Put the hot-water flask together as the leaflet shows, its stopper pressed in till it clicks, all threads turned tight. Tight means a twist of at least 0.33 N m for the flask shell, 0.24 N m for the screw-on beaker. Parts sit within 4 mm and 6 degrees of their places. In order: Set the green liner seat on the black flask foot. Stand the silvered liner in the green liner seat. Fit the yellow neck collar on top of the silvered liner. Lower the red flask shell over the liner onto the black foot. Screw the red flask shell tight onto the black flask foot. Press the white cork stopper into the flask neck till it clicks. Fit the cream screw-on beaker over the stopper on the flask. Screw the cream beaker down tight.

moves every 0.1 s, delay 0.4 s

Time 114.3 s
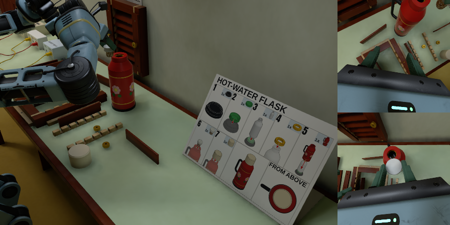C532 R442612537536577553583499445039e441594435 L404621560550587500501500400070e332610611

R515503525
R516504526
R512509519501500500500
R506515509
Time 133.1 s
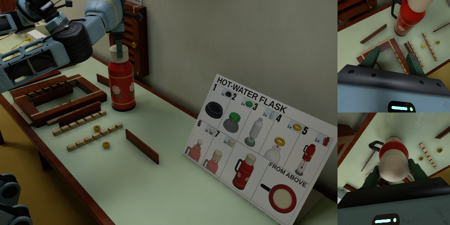C532 R448623548501600497522497403072e429584476 L404621560550587500501500400070e333610611

R500507500500506500500
R500510499500518500500
R500511499500527500500
R501512500500529500500
R501513500500526501500
R500513500499520501500
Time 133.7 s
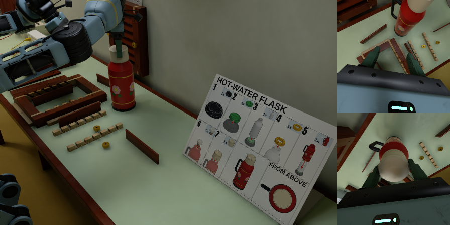C532 R448623548501600497516497401072e429584476 L404620560550586500501500400070e333610611

R500513500499516500500
R500513500499514501500
R501513500499514501500
R500513500499514500500
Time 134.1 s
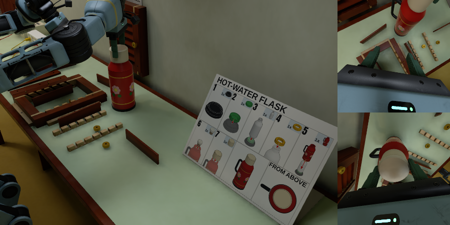C532 R448623548501600498477498403072e429584475 L404621560550586500501500400070e333610611

R500513500499514501500
R501513500499515501500
R500513500499513501500
R500513500499509501500
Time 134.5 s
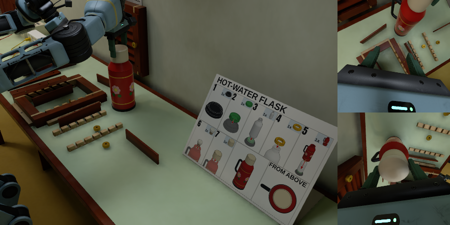C532 R448623548501600498458499409072e429584475 L404621560550586500501500400070e333610611

R501501501500498500500
hold
hold
R500501500
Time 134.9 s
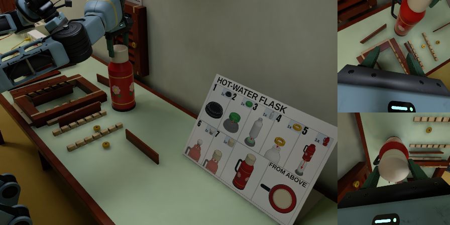C532 R448623548501600498443499418072e429584475 L404620560550586500501500400070e333610611

hold
R500501500500500500522
hold
hold
